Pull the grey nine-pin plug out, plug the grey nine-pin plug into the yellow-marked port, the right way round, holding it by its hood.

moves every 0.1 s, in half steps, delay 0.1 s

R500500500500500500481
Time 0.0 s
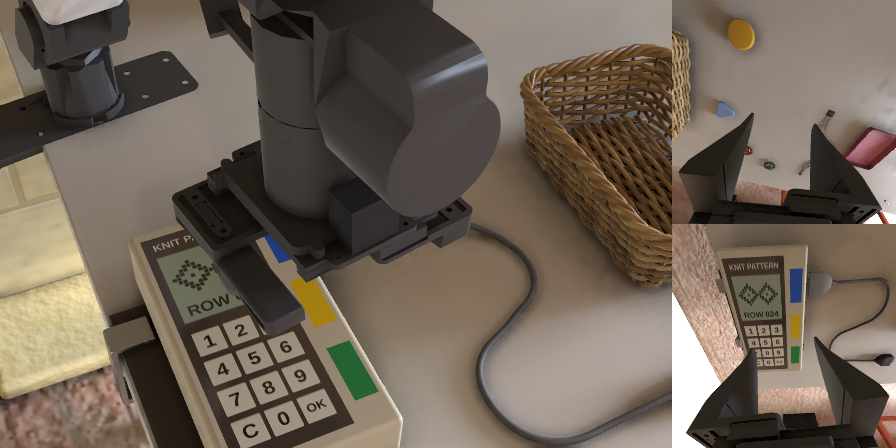C546 R492608348503600497582499558075 L615609429497600498583504555075

R495502506501482504500
R485506517506456511500
R484502525507428515500
R488494534503406518500
R493492540505394519500
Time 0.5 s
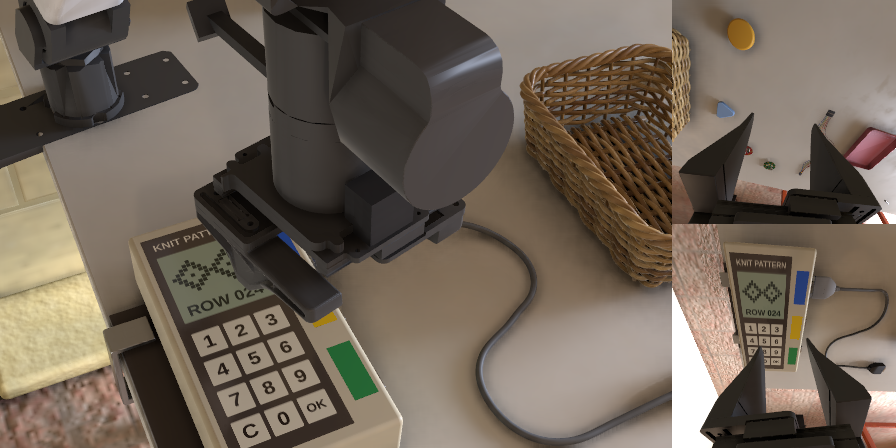C546 R493608349501600497568502573056 L615609429497600498583504555075

R496492541505388519500
R498490537503390518500
R498490534503390518500
R505492529502394516500
R517496522497396512500
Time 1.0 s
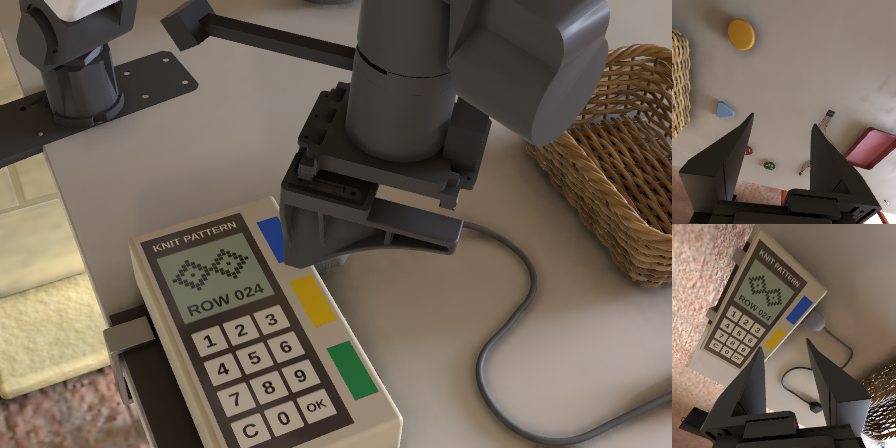C546 R496610357492600496514505599056 L615609429497600498583504555075

R522500519494404509500
R525504519495414506500
R524508522492428503500
R524514525493444500500
R518518527494458502500
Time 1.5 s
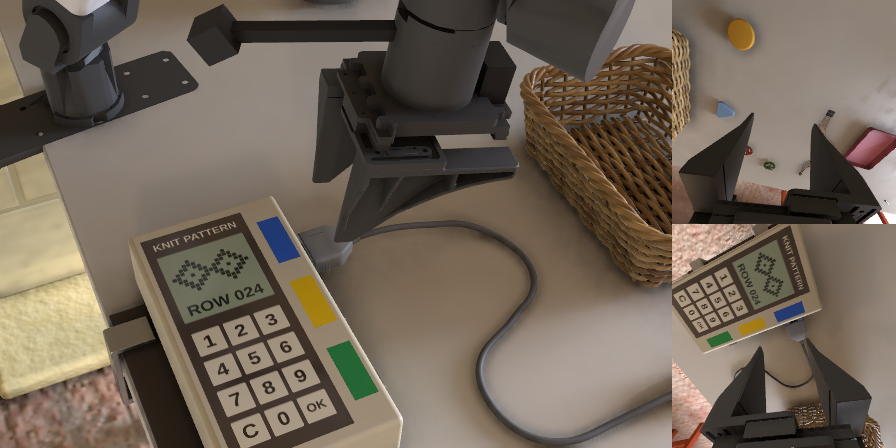C546 R500613364487599492467503594056 L615609429497600498583504555075

R511518527497472502500
R505512519496482501500
hold
R500498500
hold
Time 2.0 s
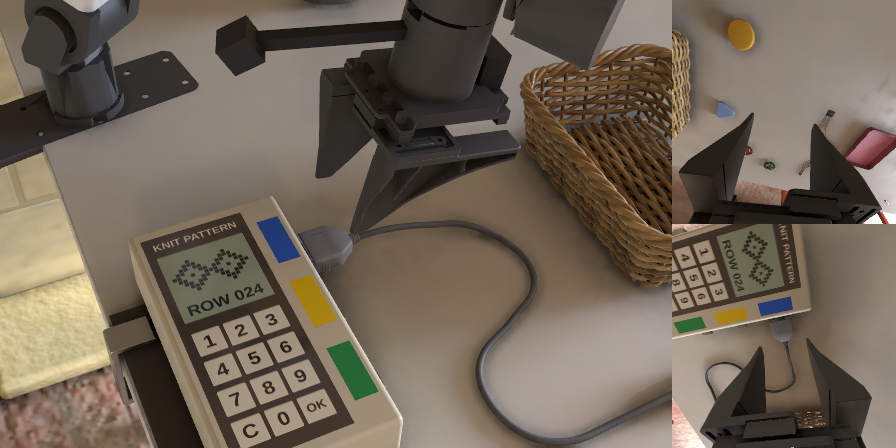C546 R501616369484598492457501590056 L615609429497600498583504555075

hold
R502492496495494496500
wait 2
R505526484495496496500
R505556474495496494500
R497576470
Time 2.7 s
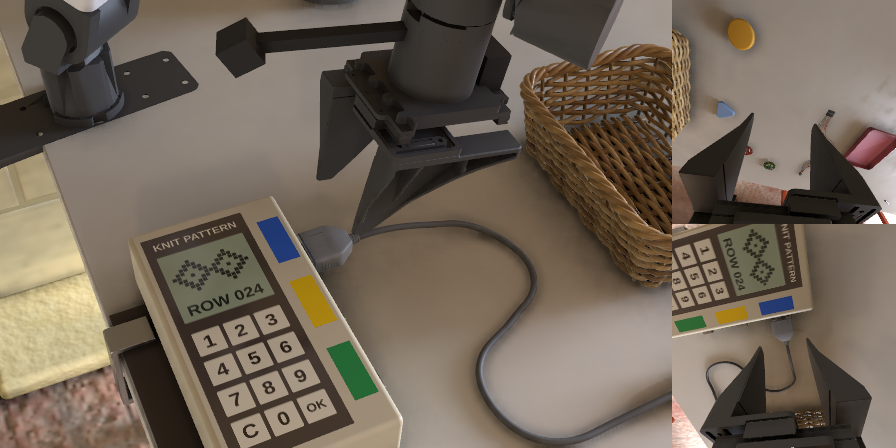C546 R501618368486599491456502590056 L615609429497600498583504555075

R488582471496498498500
R481570479500498503500
R478558487502498506500
R480542493503498508500
hold
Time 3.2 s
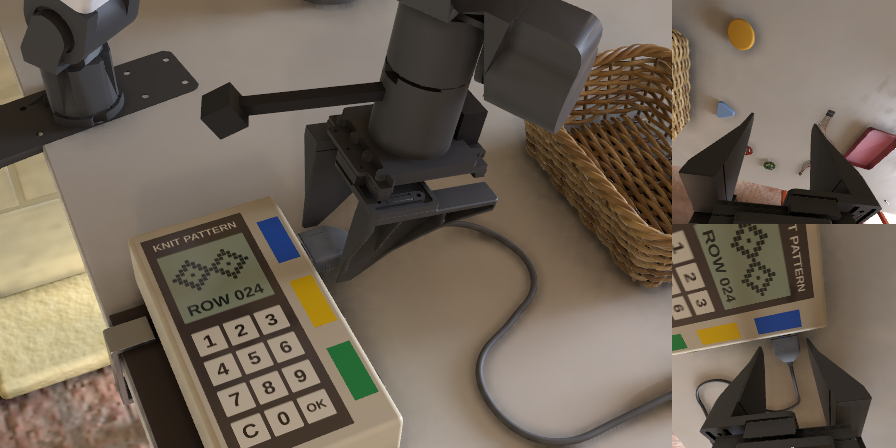C546 R498628366485599491457501590056 L615609429497600498583504555075

hold
hold
R494516495501498504460
R494516495501498504460
R494516495501498504460
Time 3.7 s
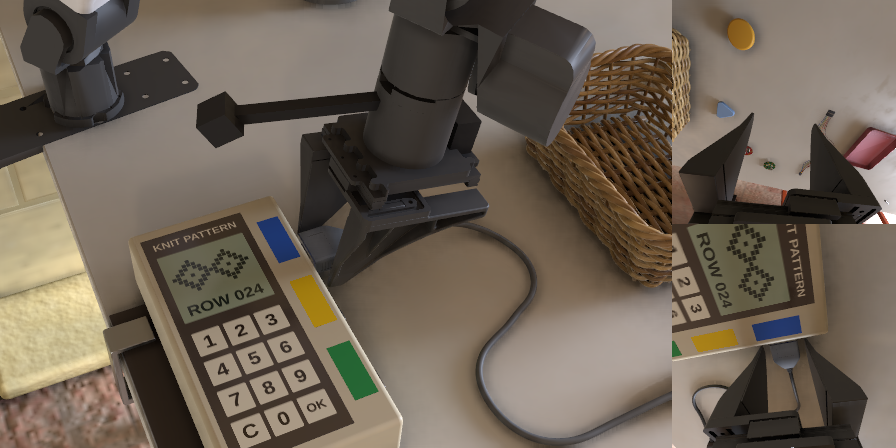C546 R497628366485599492457500590031 L615609429497600498583504555075

R494516492498498504469
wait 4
R561518514504516472500
R618518533508532444500
R649518540511534432500
R663516536513522425500
R672514525517474424500
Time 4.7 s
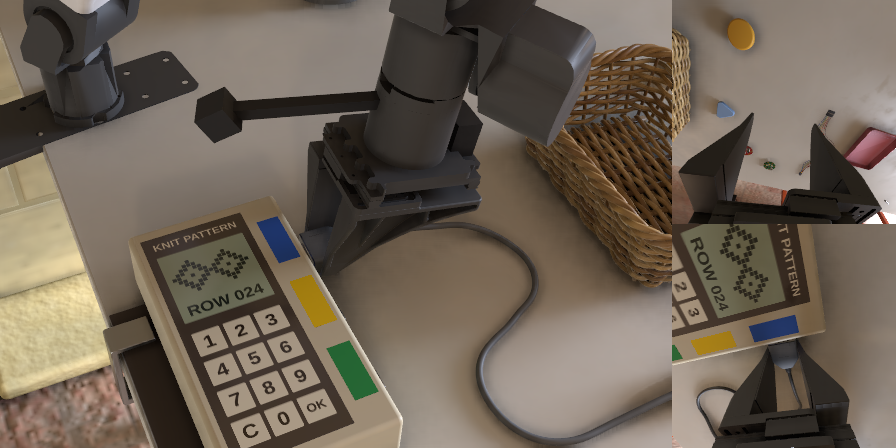C546 R498628366485598491463504593031 L615609429497600498583504555075

R677512511519434425500
R679510507518426428500
R674510508515440428500
R656512517508496431500
R635514525502546436500
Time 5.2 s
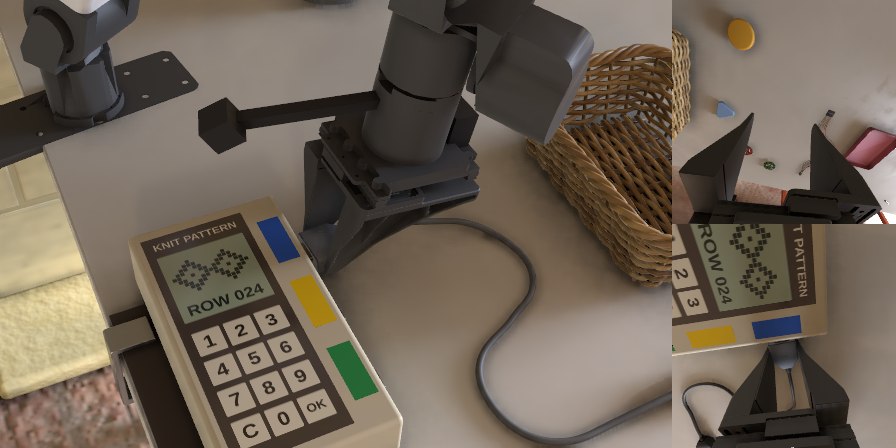C546 R498628367485599495449496586031 L615609429497600498583504555075

R614514521499554446500
R595514519499546453500
R589514518504528456500
R585514519
hold
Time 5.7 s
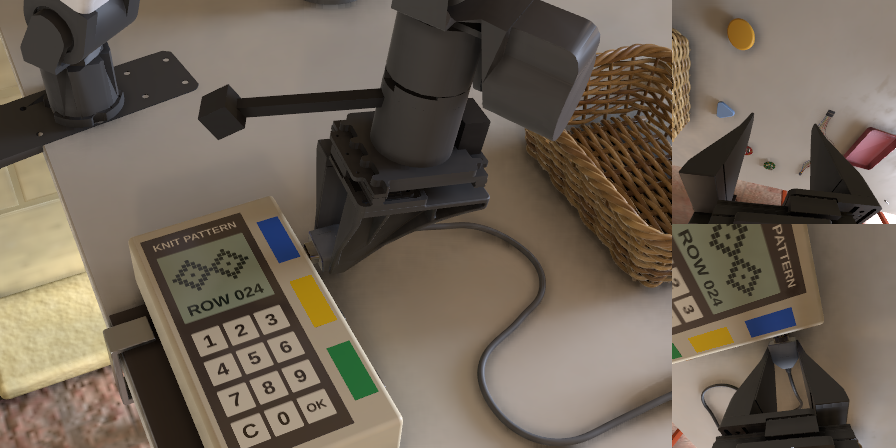C546 R503630368495600494467504594031 L615609429497600498583504555075

hold
hold
R512496496499496498500
R499494488497488510500
R489492483497478520500
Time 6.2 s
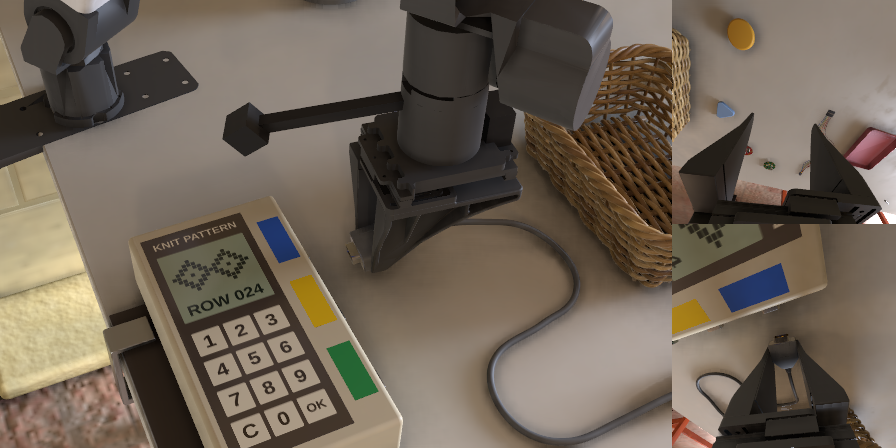C546 R507631369502600496468504595031 L615609429497600498583504555075

R483490478499470528500
R487490472499466531500
R493488468499466531500
R502486466498466527500
R509486463497470522500
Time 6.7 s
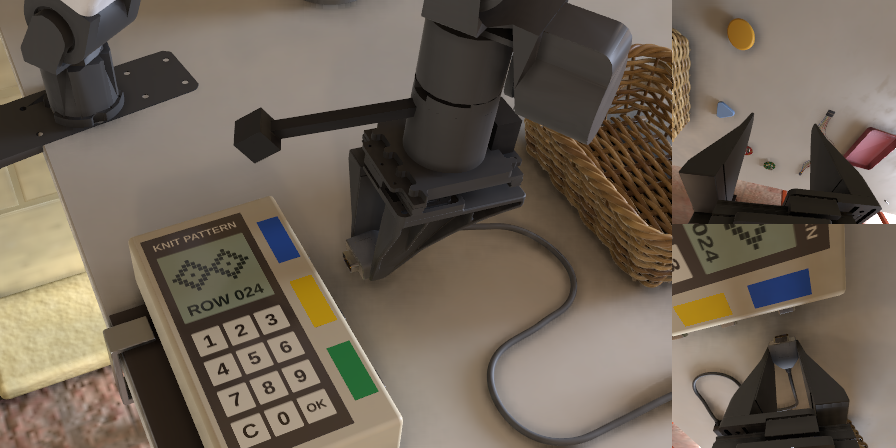C546 R506630366491599495457501590031 L615609429497600498583504555075

R507490460
R500494457498486514500
R492500456498496511500
R487504460498502507500
R482504463499506506500
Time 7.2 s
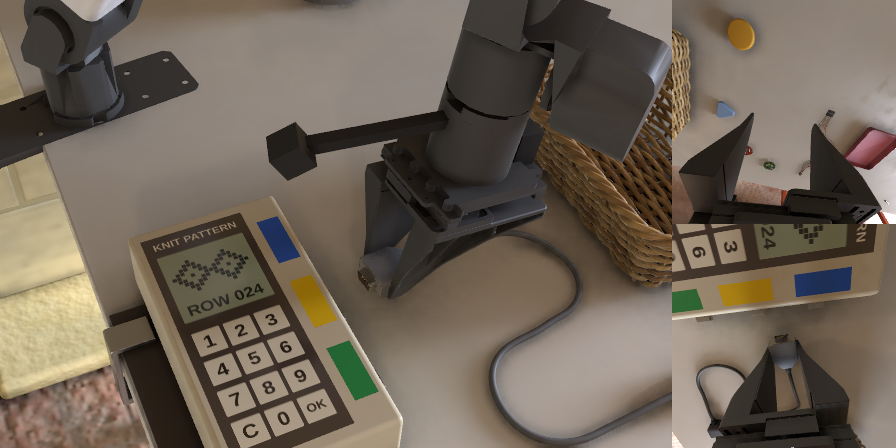C546 R509628360486599492449500586031 L615609429497600498583504555075

R484504469498506504500
hold
hold
R499502486
hold
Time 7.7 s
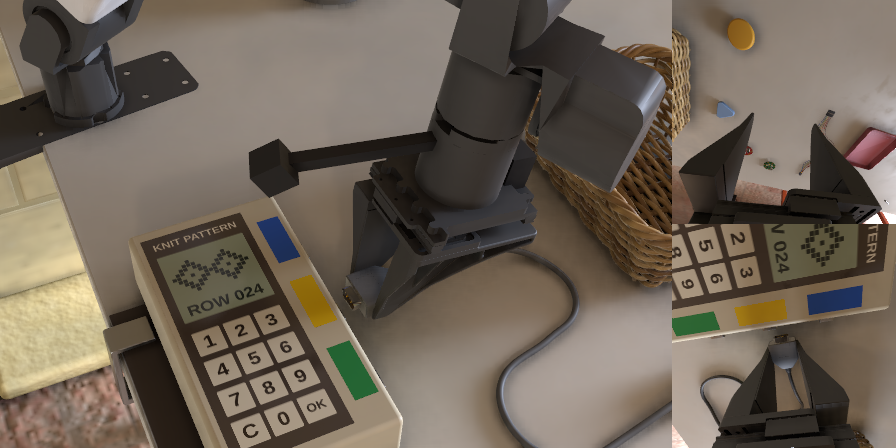C546 R506629357485599493453499588031 L615609429497600498583504555075

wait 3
R500504480498504501500
R501506474499508498500
R497508470499510498500
R496506468499510498500
R499506473
hold
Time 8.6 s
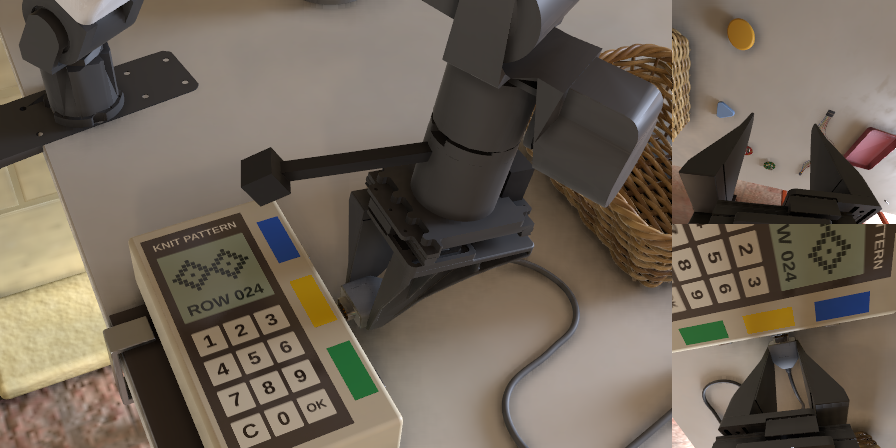C546 R505629354485599493456500590031 L615609429497600498583504555075

R504504482499504498500
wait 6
R504496495499502496500
R504488502498502491500
R504486502
hold
R502486503
R500484503498500494500
R486478501497500502500
R470472500494500509500
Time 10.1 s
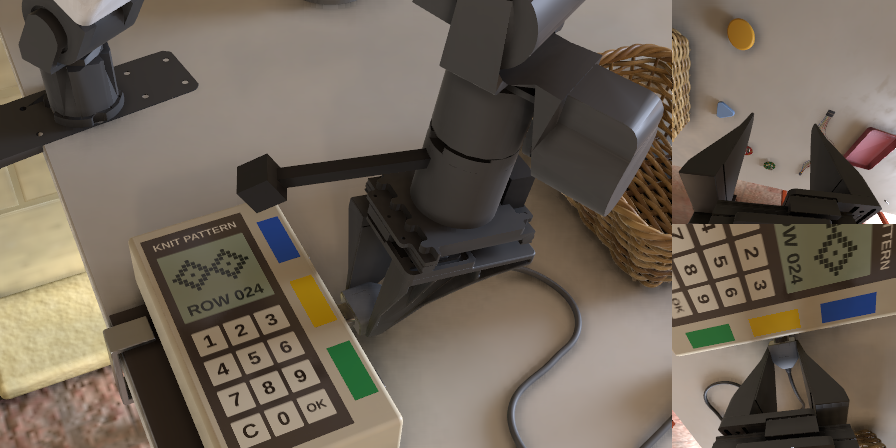C546 R505629353486599493457500590031 L615609429497600498583504555075

R467472500496498511500
R469474499
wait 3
R411466485495498539500
R353452471492496569500
R303426459490494596500
R264402451488490617500
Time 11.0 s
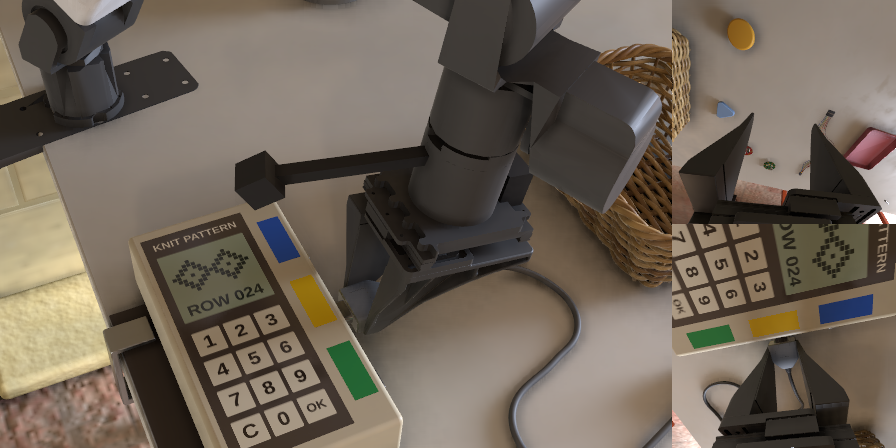C546 R504628353485599493457500590031 L615609429497600498583504555075

R260396452488490620500
R270400456489492614500
R317426471494496588500
R368456485496498561500
R435478494499500528500
R501494502502502499500
R543502507503500480500
R574508511505498466500
R578508511503498465500
R570506509503498468500
R534498502501502484500
R502492496498502497500
R495490496497502500500
R495490496
hold
R499490498499502498500
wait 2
R502492499499502498525
hold
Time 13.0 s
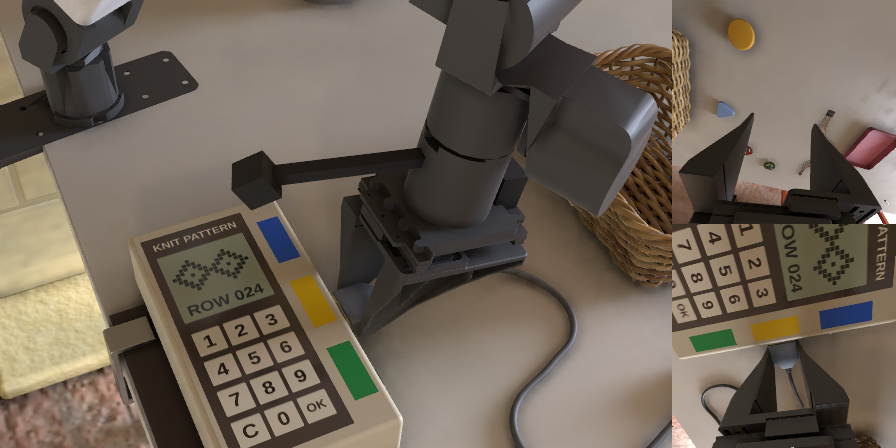C546 R504628353484598492456500590031 L615609429497600498583504555075

hold
hold
R500486500
R495456514501504502500
R491426527503504508500
R497410532506506511500
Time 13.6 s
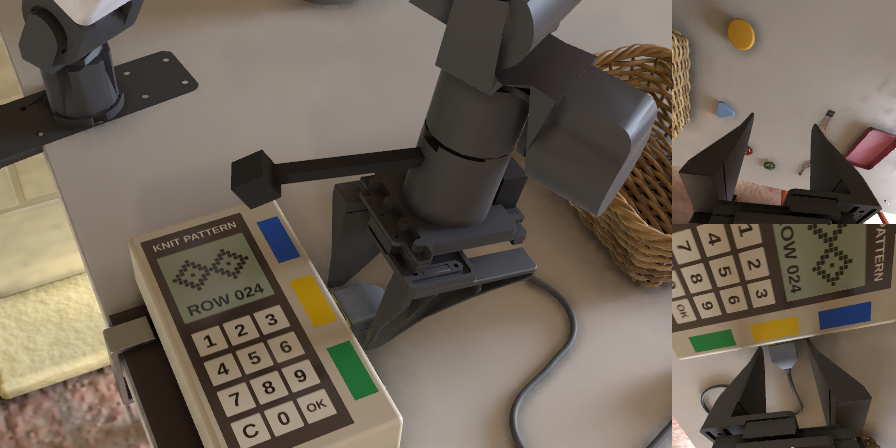C546 R503626354482598494457498590056 L615609429497600498583504555075

R513410533506506511500
R531420531502504503500
R545436529502504496500
R545440526496502488500
R541442521494502482500
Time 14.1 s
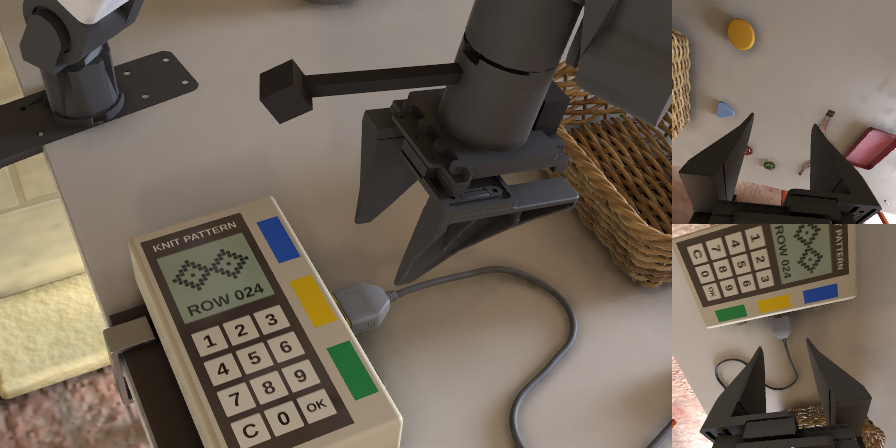C546 R510612356485599491457502590056 L615609429497600498583504555075

R528454517495502484500
hold
R507466510497504490500
hold
hold
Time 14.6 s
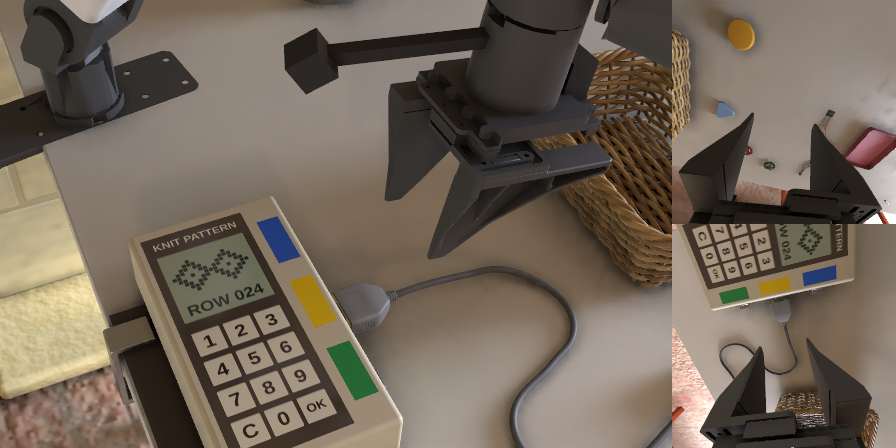C546 R513610358488599490456504590056 L615609429497600498583504555075

hold
R505470506
hold
hold
hold
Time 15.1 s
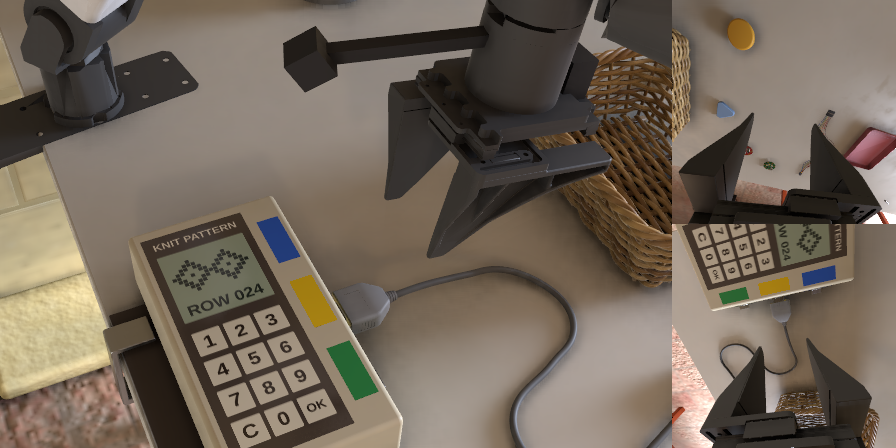C546 R513610358488599490457504590056 L615609429497600498583504555075

done
